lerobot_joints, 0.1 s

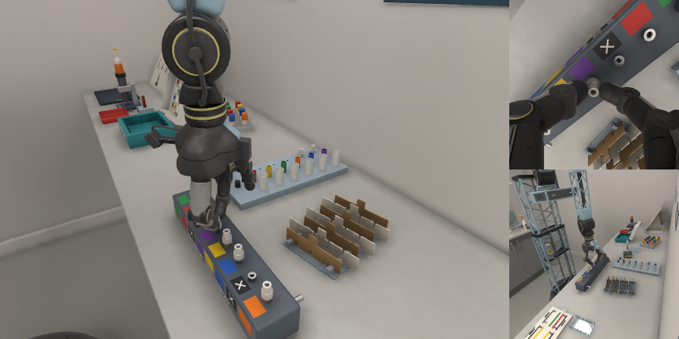R joints 22 69 2 114 1 -3 -70, 530 -159 95, 1 4 -100, 67 74 4, 10, tips 0 -19 176, 30 104 172, 0 15 178, -30 103 172. Torso joints 858. Base. Camera 405 -584 434, 37 78 -50, 90 -44 -2
{"j1.pos": 22.4, "j2.pos": 69.3, "j3.pos": 2.5, "j4.pos": 114.2, "j5.pos": 0.5, "j6.pos": -3.3, "j7.pos": -70.1, "grip.pos": 7, "thumb_x.pos": 0.0, "thumb_y.pos": -18.7, "thumb_z.pos": 175.7, "index_x.pos": 30.3, "index_y.pos": 104.4, "index_z.pos": 172.2, "middle_x.pos": 0.0, "middle_y.pos": 15.1, "middle_z.pos": 177.8, "ring_x.pos": -30.3, "ring_y.pos": 103.1, "ring_z.pos": 172.1, "t1.pos": 857.8, "forward.pos": 0.0, "left.pos": 0.0, "turn_left.pos": 0.0}

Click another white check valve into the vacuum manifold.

{"j1.pos": 22.4, "j2.pos": 68.4, "j3.pos": 2.5, "j4.pos": 114.9, "j5.pos": 0.5, "j6.pos": -3.0, "j7.pos": -70.0, "grip.pos": 11, "thumb_x.pos": 0.0, "thumb_y.pos": -21.7, "thumb_z.pos": 174.7, "index_x.pos": 30.3, "index_y.pos": 104.1, "index_z.pos": 172.3, "middle_x.pos": 0.0, "middle_y.pos": 17.9, "middle_z.pos": 177.8, "ring_x.pos": -30.3, "ring_y.pos": 103.2, "ring_z.pos": 172.0, "t1.pos": 857.9, "forward.pos": 0.1, "left.pos": 0.0, "turn_left.pos": 0.0}
